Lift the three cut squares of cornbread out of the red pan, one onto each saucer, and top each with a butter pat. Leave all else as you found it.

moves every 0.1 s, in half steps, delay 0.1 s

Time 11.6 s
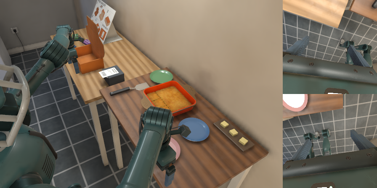C541 R508650337500600500556500417110e482597267 L402665501500600500555500417110e417600428

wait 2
L499500502500498500500
L496500505500496500500
L492500507503494499500
L489498508503494499500e505508504
L487496509504490500500e506512505
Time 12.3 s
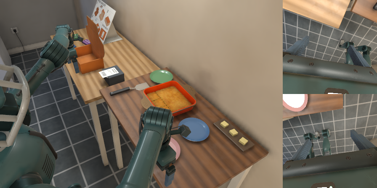C541 R508650337500600500556500417110e482597267 L401665502500600501558501419110e417601429

L485498513504488500500e506512507
L482496516504486500500e502512510
L477494520506484501500e503516512
L475494521509482500500e503516512
L474492523509482500500e505518513
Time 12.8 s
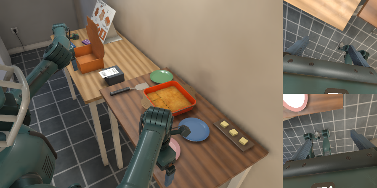C541 R508650337500600500556500417110e482598266 L396664506500600506569505428110e418605431

L471490524511480501500e504520515
L468486527511478501500e504524515
L467482529513478500500e505528518
L466478530515478500500e505530518
L466476530517478501500e506530516
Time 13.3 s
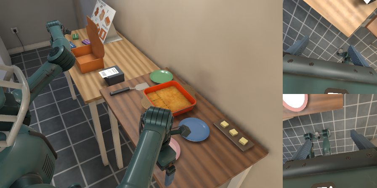C541 R508650337500600500556500417110e482597266 L387660514497598517582512444110e419611436

L467472533520478500500e505532518
L469466534522478501500e505536518
L471462533522478504500e503536517
L474456532524480505500e503538517
L479452532527482504500e502542519
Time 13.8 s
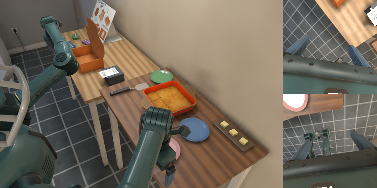C541 R508650337500600500556500417110e482598266 L379650522490593535590523464110e420621440

L485448533527486504500e500544518
L494444532529488505500e501548516
L504440530530490507500e498546519
L514440526529494509500e500550513
L527440523531498510500e498554514
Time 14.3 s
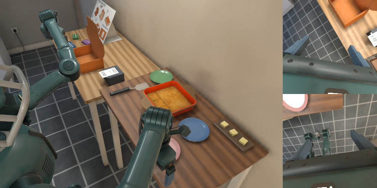C541 R508650337500600500556500417110e482597266 L379635530480580556592535482110e419633445

L541442521531502510500e496556514
L555448519528504511500e491556515
L568456516526508514500e491556514
L576470511521510521500e489558510
L579486506517510530500e482562514
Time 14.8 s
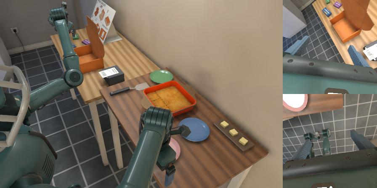C541 R508650337500600500556500417110e482597267 L394622535474561575585551488110e417647449

L558506503509502546500e475564517
L511522501498482570500e470558517
L459514494492462583500e469544514
L430496485492452583500e470530517
L427474477493452576500e474520514
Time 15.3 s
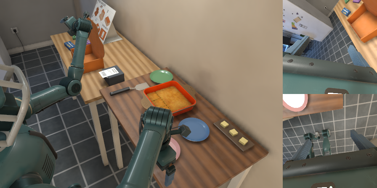C541 R508650337500600500556500417110e482597267 L394623534430533564542591499110e410660453

L437458470492452574500e480512510
L453450465493452572500e481508513
L470444460493450572500e476508513
L490442460496452571500e476508513
L510440460497452573500e477508511
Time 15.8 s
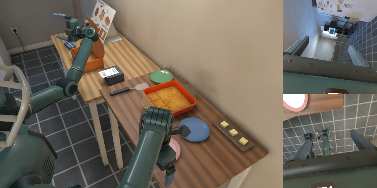C541 R508650337500600500556500417110e482597266 L383610524406478525477597496110e404663456

L531442462497452573500e477506511
L552448465498452574500e475506511
L570460469500454575500e477508511
L584472475502454576500e475506511
L597484481504454577500e473504510
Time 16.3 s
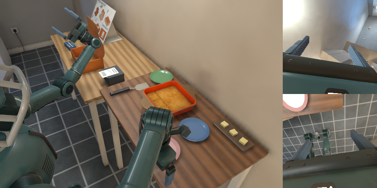C541 R508650337500600500556500417110e482597266 L398598516438422490426562473110e398665459

L604498485508454579500e467504513
L606512490511456580500e459504516
L602524495517454583500e451500519
L593534499525450589500e437496521
L577544505534444593500e419488526
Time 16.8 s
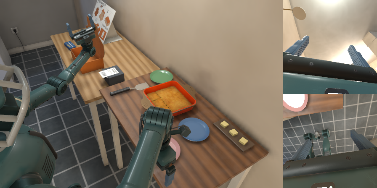C541 R508650337500600500556500417110e482597267 L425602513516407467419507441110e387665463

L558552509542442595500
L541560512549444594500
L533572509551454590500
L533580504542472581500
L537582495531486572500e458462505
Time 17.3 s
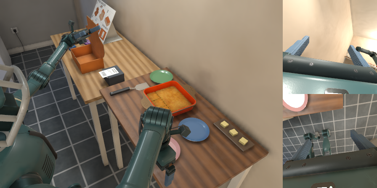C541 R508650337500600500556500417110e482597267 L437620516587467463458487410110e364658468

L540580485521496563500e480466506
L539574478513504557500e495466502
L536568475509508553500e512468503
L530562474506508549500e513470501
L524560478504506548500e514468502
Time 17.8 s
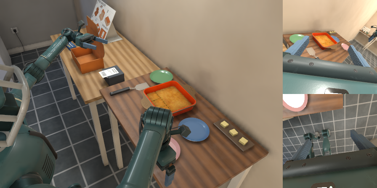C541 R508650337500600500556500417110e482597267 L447639510590519460464479409110e363650469

L515556483507504547500e515472500
Re500500500 L505552489507500547500e513470500
L497548492508498545500e511472501
Re500500500 L489544499508498544500e510468498
L482540505508496544500e511468496
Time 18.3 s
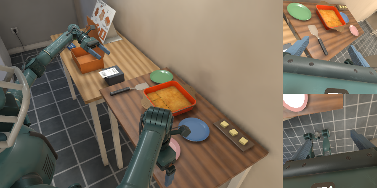C541 R508650337500600500556500417110e482598267 L448653508573557462475471408110e367642469

L476534509509494542500e508468497
L470532512508492539500e504474495
L469524514509490537500e505470498
L464520516509488537500e504474497
L461516517510488536500e502476496
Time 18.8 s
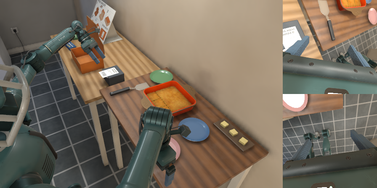C541 R508650337500600500556500417110e482597267 L440660511551582473493473404110e368634468

L458512520509488533500e501476494
L458508520510488531500e499476493
L458504520509488528500e501478494
L458502520508488526500e499480493
L458500520509488524500e498482495
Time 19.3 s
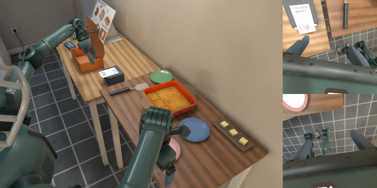C541 R508650337500600500556500417110e482597267 L429662516529594485511481402110e368628467

L458498518509488524500e498482495
L461496517508488521500e498484495
L462494515507488519500e497484496
L465494514508488517500
L468492512506490516500
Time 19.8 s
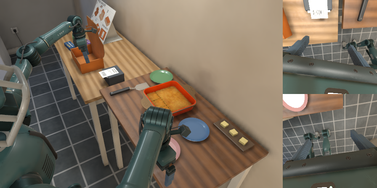C541 R508650337500600500556500417110e482597267 L418661521512599494524492403110e367624466

L471492511505492513500
L475494511506492511500
L478496510504492511500
L481494507503494508500e500488496
L487496505504496506500
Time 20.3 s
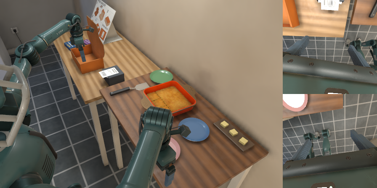C541 R508650337500600500556500417110e482597267 L412660524502600499532498405110e367622465

L490496502
L495498502501498503500
hold
hold
hold
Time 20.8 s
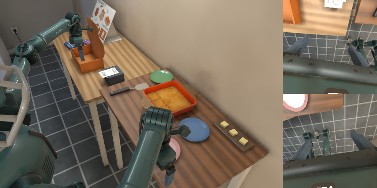C541 R508650337500600500556500417110e482597267 L410659524500600500533500406110e367621465

B502501497
B510504487
B523509472
B536514456
B546518443
B554520434
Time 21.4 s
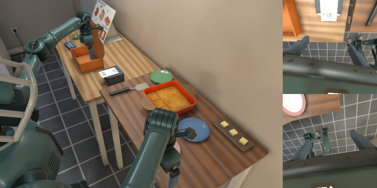C541 R514650335500600500547500412110e481597267 L435659530500600500524500403110e391621478

B558522429
B558521429
B555520431
B550518438
B542516448
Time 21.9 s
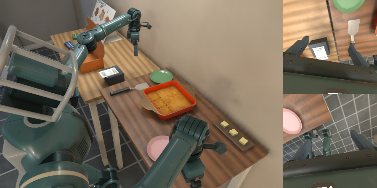C541 R530650327500600500524500403110e481597270 L503659536500600500498500400110e447621497

B531512462
B518507478
hold
hold
hold
